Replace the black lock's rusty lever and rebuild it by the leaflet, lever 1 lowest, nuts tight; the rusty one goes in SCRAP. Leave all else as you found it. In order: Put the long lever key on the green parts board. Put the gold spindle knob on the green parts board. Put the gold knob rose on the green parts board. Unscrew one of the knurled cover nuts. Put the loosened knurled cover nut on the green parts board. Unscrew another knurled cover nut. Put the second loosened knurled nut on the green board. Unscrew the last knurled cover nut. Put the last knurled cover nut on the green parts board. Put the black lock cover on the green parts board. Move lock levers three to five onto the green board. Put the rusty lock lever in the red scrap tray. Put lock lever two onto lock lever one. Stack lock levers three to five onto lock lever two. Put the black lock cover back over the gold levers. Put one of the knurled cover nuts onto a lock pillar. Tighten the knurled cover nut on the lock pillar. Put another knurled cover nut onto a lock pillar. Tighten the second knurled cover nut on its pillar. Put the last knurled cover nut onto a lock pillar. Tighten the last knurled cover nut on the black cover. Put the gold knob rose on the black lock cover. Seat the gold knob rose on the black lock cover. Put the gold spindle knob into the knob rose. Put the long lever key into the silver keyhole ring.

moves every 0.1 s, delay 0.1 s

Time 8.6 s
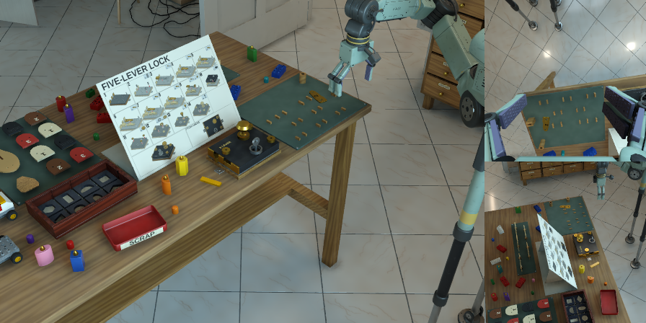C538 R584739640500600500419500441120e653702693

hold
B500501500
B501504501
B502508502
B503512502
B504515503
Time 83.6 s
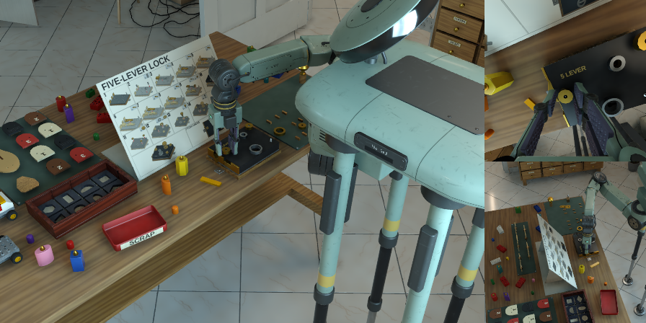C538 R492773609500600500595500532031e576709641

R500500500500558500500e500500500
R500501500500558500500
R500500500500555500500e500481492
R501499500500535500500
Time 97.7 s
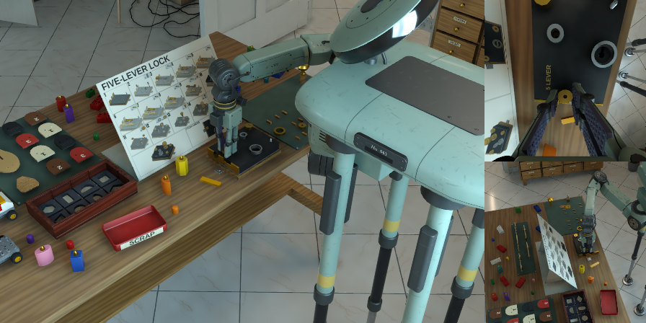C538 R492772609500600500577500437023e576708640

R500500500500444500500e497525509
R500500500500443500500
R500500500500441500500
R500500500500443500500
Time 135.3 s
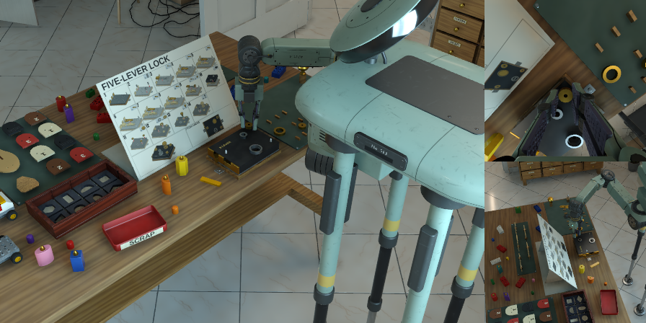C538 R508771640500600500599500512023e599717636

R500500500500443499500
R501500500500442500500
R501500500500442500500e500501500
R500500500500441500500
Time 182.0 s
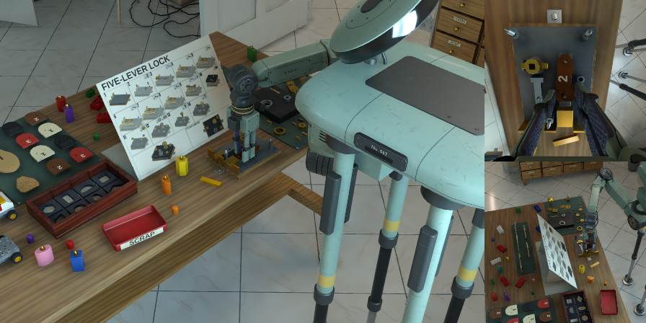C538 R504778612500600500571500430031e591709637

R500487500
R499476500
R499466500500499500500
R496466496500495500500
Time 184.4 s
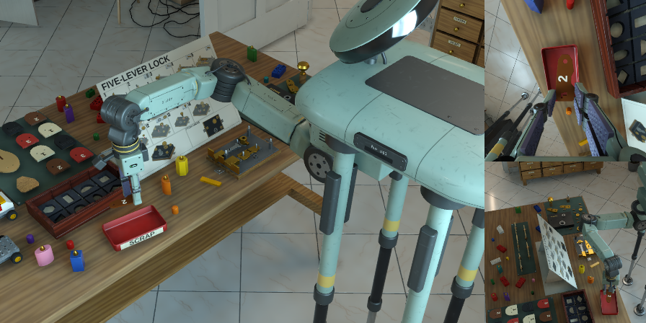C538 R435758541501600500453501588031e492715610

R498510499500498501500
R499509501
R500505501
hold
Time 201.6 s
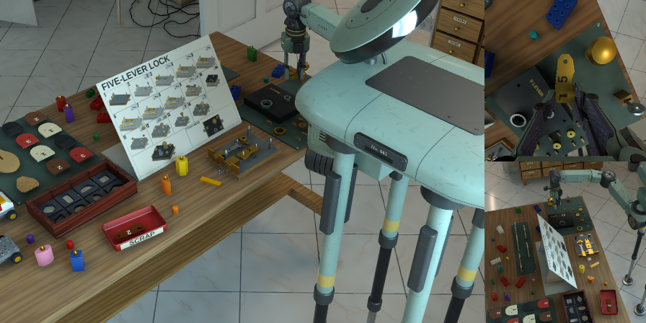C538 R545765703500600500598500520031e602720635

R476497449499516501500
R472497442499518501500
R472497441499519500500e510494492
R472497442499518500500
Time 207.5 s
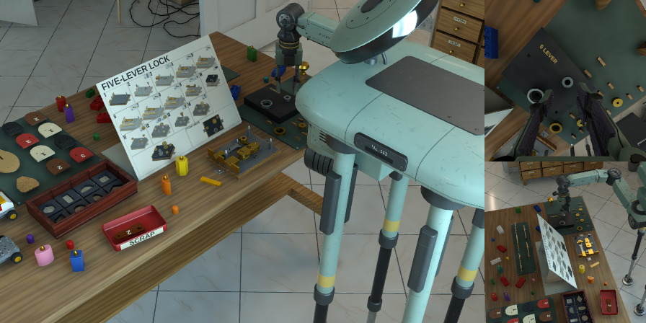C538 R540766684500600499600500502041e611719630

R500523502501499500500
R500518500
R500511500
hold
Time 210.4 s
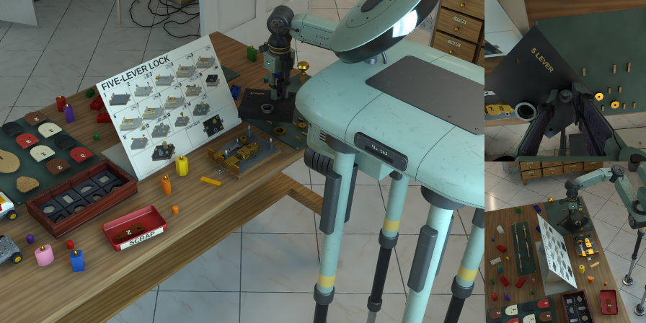C538 R529757658501600501572499569022e612713627

R459493456499460501500
R462493458498463501500
R467494464499468500500
R475499473499476500500
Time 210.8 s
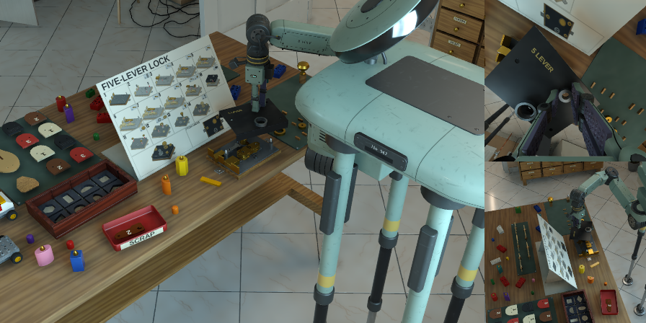C538 R513755639500600501521499598022e601713633

R482506480499482500500
R488515488499488500500
R494524495
R498525498
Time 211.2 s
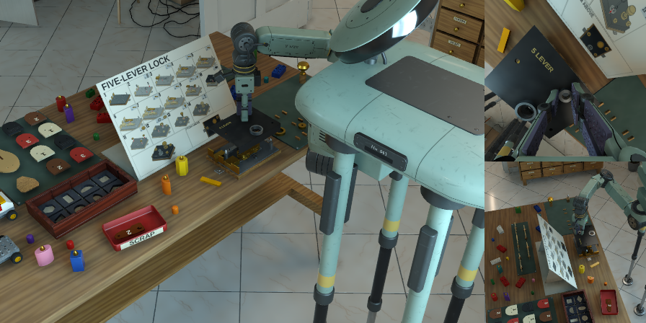C538 R505757630500600501493500600022e593714638

R500519499
R501510500
R501504500
hold
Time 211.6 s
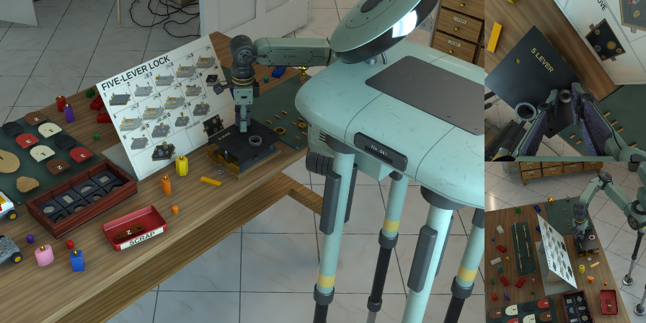C538 R504766630500600500493500600022e593718639

hold
R500503500
R500509499499499500500
R500513499
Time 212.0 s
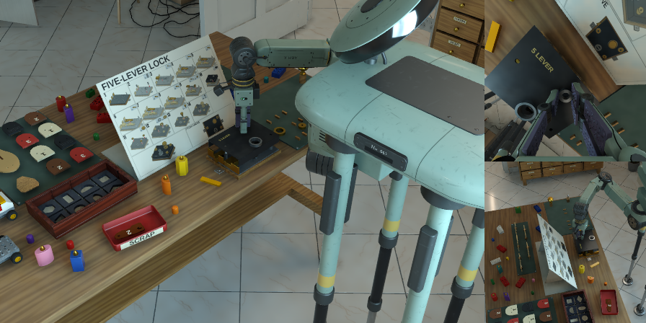C538 R504768629500600500492500600022e593719639

R500513500
R500511500
R500509500
R500505500
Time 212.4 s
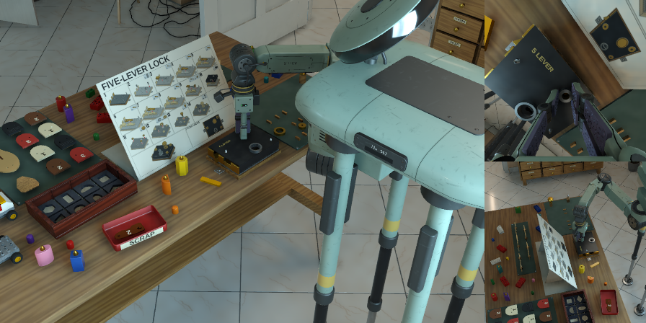C538 R504773629500600500492500600022e593721639

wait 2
R500502500
hold
R500501500
R499501501
hold
R499501500
hold
R500501499500501500500
hold
R501501499500500500500
R501501500
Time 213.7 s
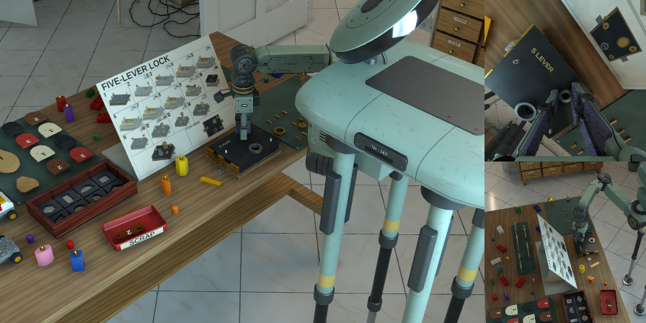C538 R504773629500600500492500600022e593722639

hold
R500500501
hold
hold
R499499500
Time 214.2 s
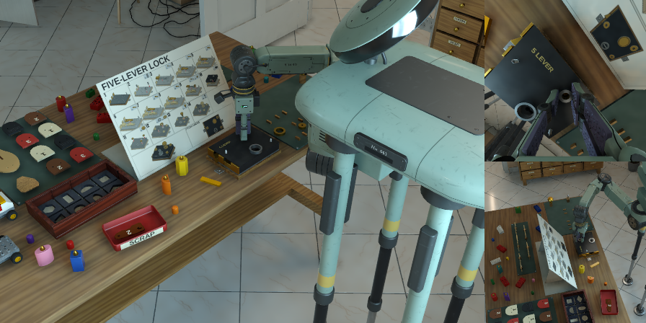C538 R504773630500600500492500600022e594722639

hold
hold
hold
R500499500500500500513
hold
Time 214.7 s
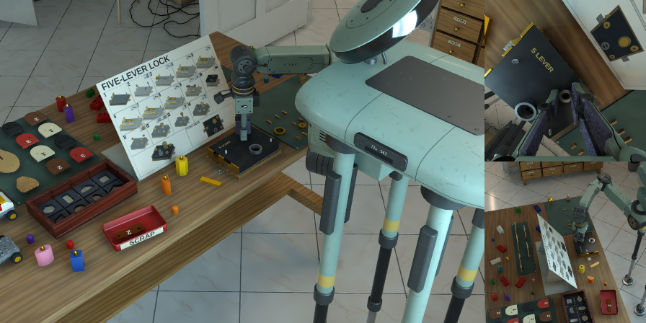C538 R504773629500600500492500600022e593722639

hold
hold
hold
hold
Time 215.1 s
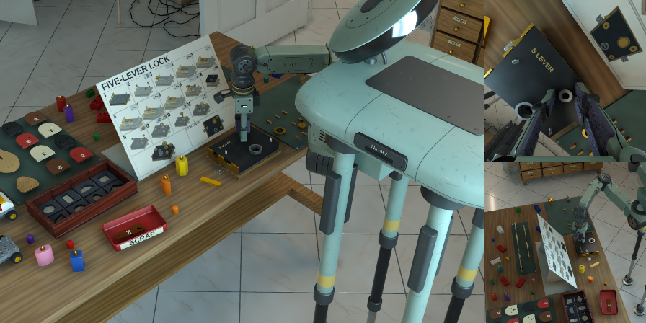C538 R504773629500600500492500600035e593722639

R500496500
R500488500
R502480501500502500500
R505475503500505500500
R511479506500511500500
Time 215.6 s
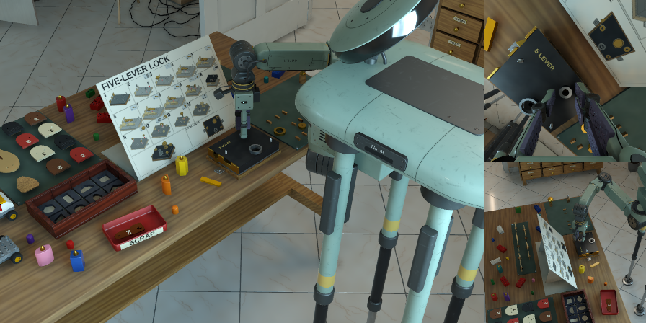C538 R505768630500600500493500600035e593719639

R520487511500520500500
R530497517500530500500
R540503523500540500500
R548506527500547500500
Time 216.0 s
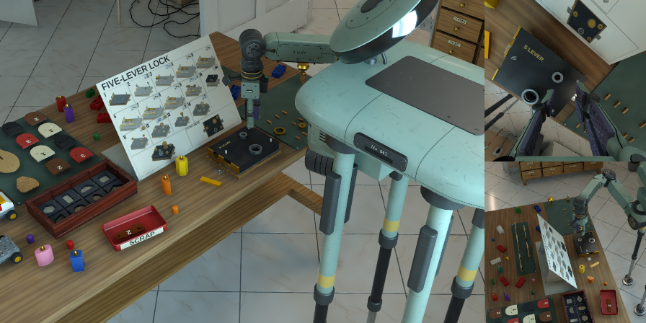C538 R512763634500600500520500598035e601716634

R551507529500550500500
R551506529500550500500
R552507529500552499500e533498469
R551507529500551499500
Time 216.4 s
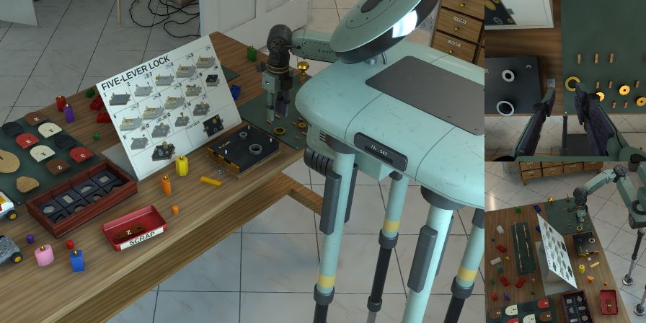C538 R532765646499600500578501562035e619714622

R551507529500551499500
R551506529501550499500
R550506528501549499500
R547506526501547500500
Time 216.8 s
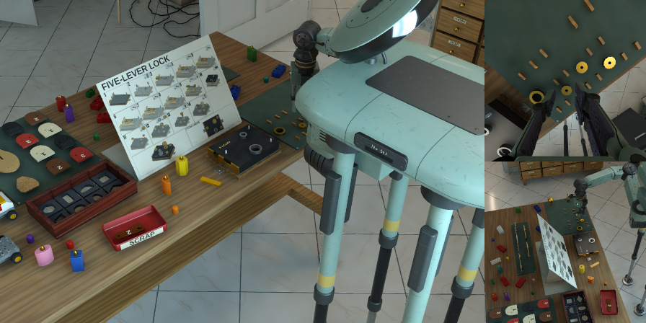C538 R553768658500600499600500494035e629713610

R541505523500541500500
R532506518500532499500
R523510514500523499500
R513516508501514499500
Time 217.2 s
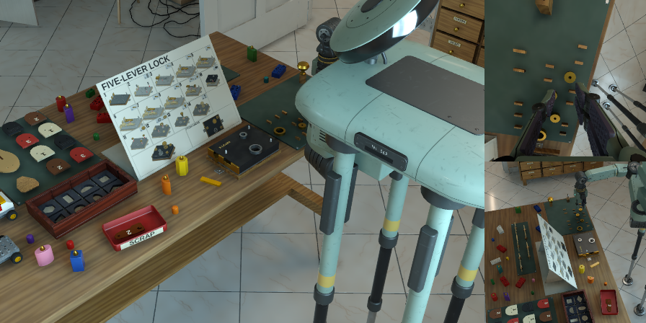C538 R570770668500600499579500439035e633711604

R506522503
R501523500
R500518500500500500500
R499511500
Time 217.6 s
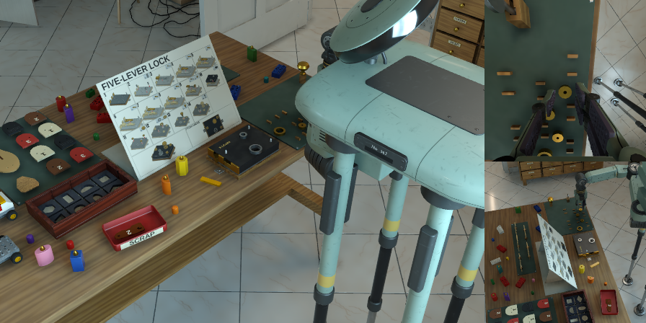C538 R574778671500600500571500430035e634714604

R500504500
hold
hold
hold
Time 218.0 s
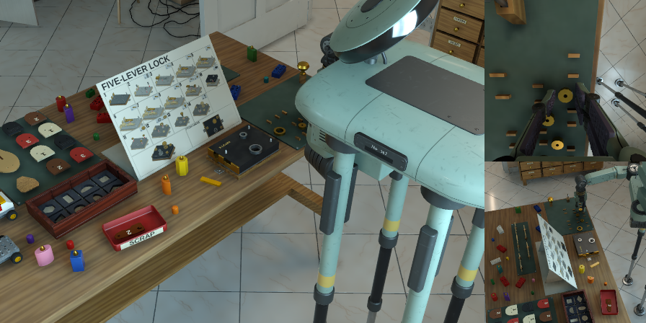C538 R574781671500600500571500430035e635715604

R500500500500500500479
hold
hold
hold
hold
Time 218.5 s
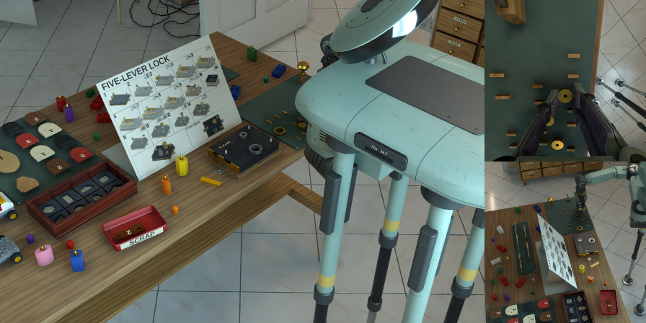C538 R574781671500600500571500430023e635715604

hold
hold
hold
R500498500
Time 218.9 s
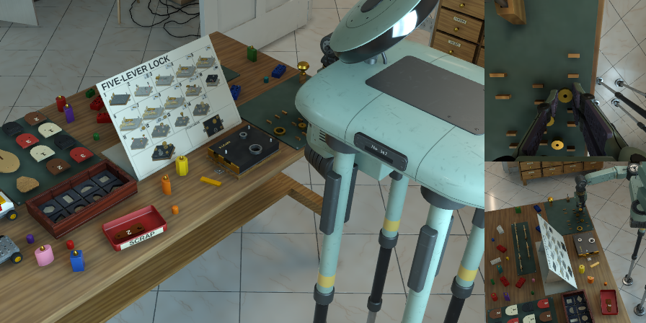C538 R574781671500600500571500430023e635715604

R500491500
R499483500500498500500
R496477498500491500500
R492475496500481500500
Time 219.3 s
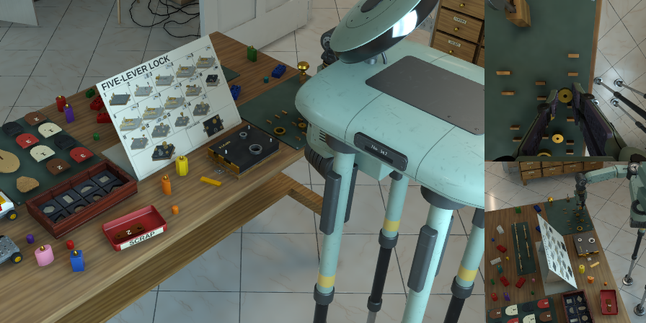C538 R574777671500600500572500431023e634713604

R485481493500467500500e498503505
R480488492500455500500
R477494491499450500500
R477496490499448500500
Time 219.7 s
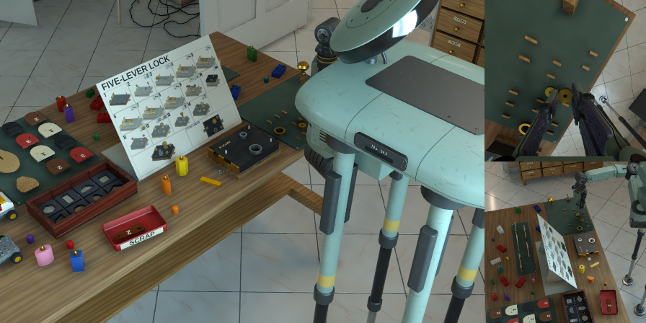C538 R567769668500600500597500475023e633713605

R477497489500447500500
R477497490500447500500
R477497490500448500500
R477496490499448501500
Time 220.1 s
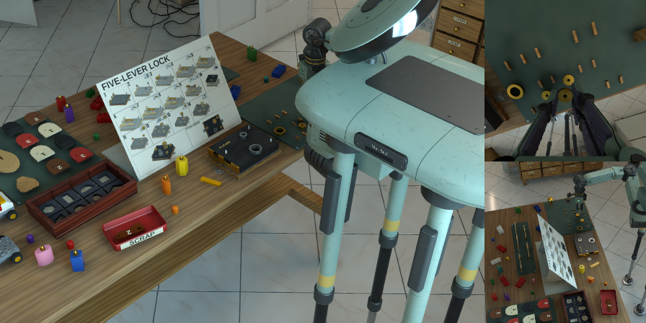C538 R558768663501600500588499548023e631717610

R476496489499447501500
R476496490500448500500e490500512
R477497490500448500500e489493510
R477496490500447500500e488497512
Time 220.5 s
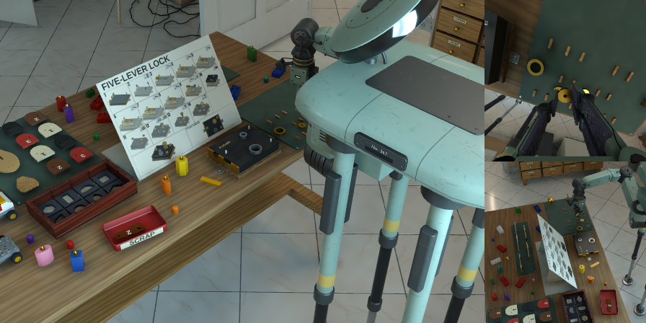C538 R548767659500600500530500595023e627720616

R478496490500448500500
R477496490500448500500e488495511
R476497489500447500500e487493511
R477496489500447500500e486500513
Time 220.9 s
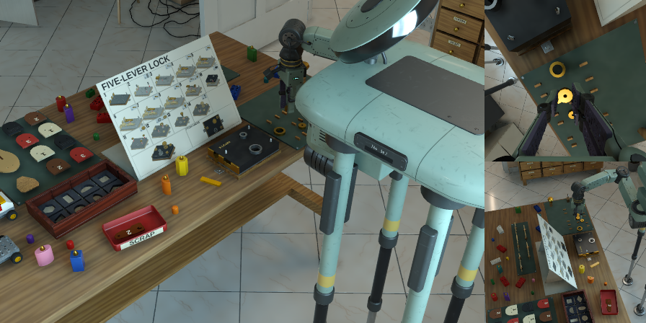C538 R538765654500600500457500590023e622719621

R477497490499448501500e486499512
R477496491499448501500e485495511
R477496490500448500500e484499513
R477496490500447500500e483502514
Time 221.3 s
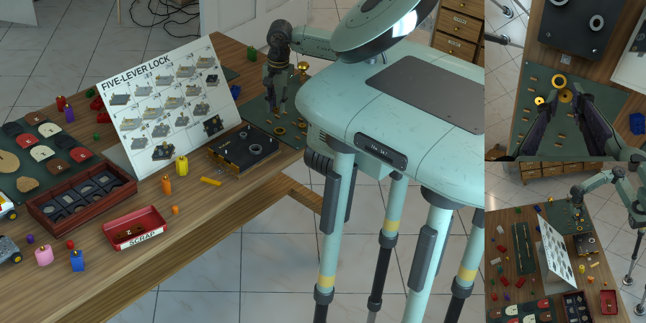C538 R529763650500600500407500537023e616717625

R477497490500447500500e483494511
R477496490500447500500e482495511
R477496489500448501500e482504513
R476496490500448501500e481498511
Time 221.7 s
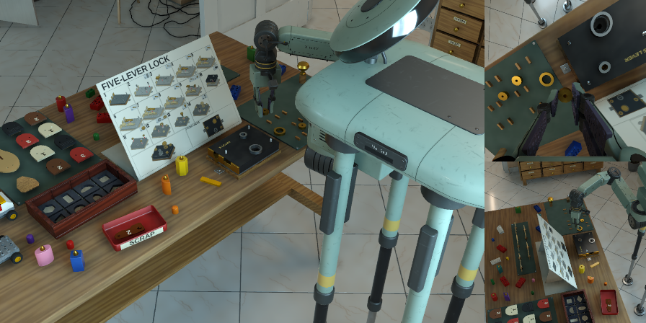C538 R519762645500600500407500463023e608716630

R478497491500450500500e481496510
R480498491500452500500e480501511
R484505493500463500500
R490513495500476500500
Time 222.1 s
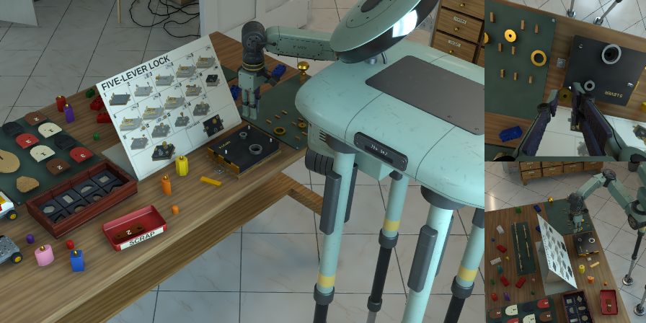C538 R510761641500600500453500412023e600716635

R495520497500488500500
R498521499
R500518500
R500513500
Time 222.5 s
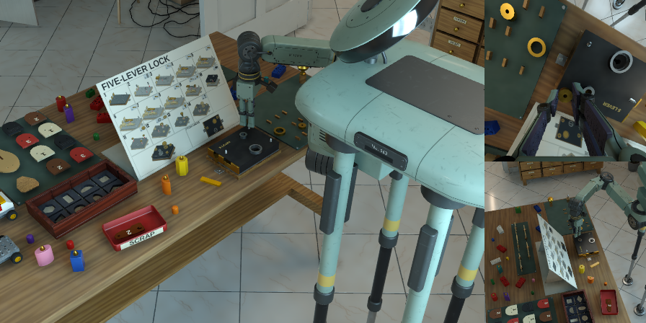C538 R509769640500600500467500406023e598721637

R500507500
hold
R500501500500499500500
hold
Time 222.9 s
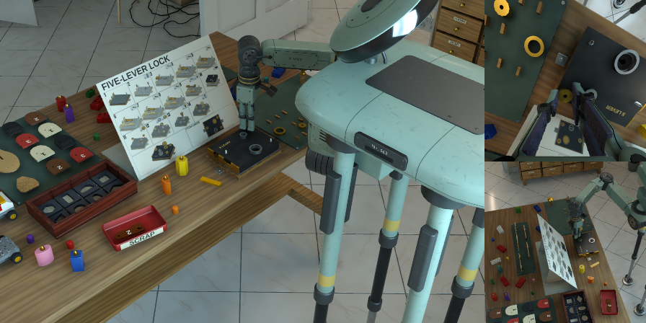C538 R509771640500600500467500406023e598723638

hold
R500501500500522500500
R500501500500544500500
R500501500500553500500
